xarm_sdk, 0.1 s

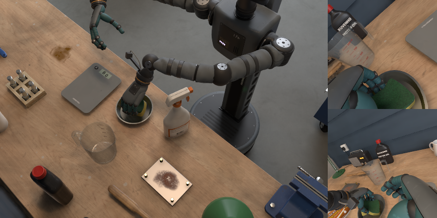R 458 -323 228, -4 86 -50, 100 3 -2, 80, tips 15 -1 124, 21 95 125, 4 94 125, -12 95 122, -28 96 107. L 554 -136 47, 0 0 -100, -100 0 0, 40, tips 14 -16 125, 22 -72 126, 4 -70 126, -13 -65 122, -28 -65 109. Camera 957 468 1232, -35 -37 -86, -69 72 -3
right.set_servo_cartesian([458.4, -323.1, 227.7, -177.5, -59.9, 89.8])
right.set_gripper_position(713)
right.move_thumb(14.8, -0.9, 124.3)
right.move_index(21.0, 94.7, 125.0)
right.move_middle(4.3, 94.4, 125.3)
right.move_ring(-12.2, 95.3, 121.5)
right.move_little(-27.6, 95.7, 106.7)
left.set_servo_cartesian([554.2, -136.5, 47.0, -179.8, 0.1, -90.2])
left.set_gripper_position(358)
left.move_thumb(14.3, -15.5, 124.8)
left.move_index(21.5, -72.0, 125.5)
left.move_middle(3.9, -69.8, 126.0)
left.move_ring(-12.9, -65.4, 122.0)
left.move_little(-27.8, -65.0, 109.5)

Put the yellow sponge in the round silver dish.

right.set_servo_cartesian([457.9, -323.1, 227.9, -177.5, -59.9, 89.8])
right.set_gripper_position(715)
right.move_thumb(15.4, -1.6, 123.8)
right.move_index(21.8, 94.8, 125.1)
right.move_middle(4.2, 94.3, 125.3)
right.move_ring(-12.3, 95.2, 121.5)
right.move_little(-27.7, 95.0, 106.9)
left.set_servo_cartesian([553.8, -137.1, 32.4, -179.8, 0.1, -90.2])
left.set_gripper_position(227)
left.move_thumb(15.1, -25.9, 123.8)
left.move_index(21.3, -67.4, 124.8)
left.move_middle(4.0, -67.4, 125.4)
left.move_ring(-12.6, -63.0, 121.3)
left.move_little(-27.7, -65.7, 109.4)
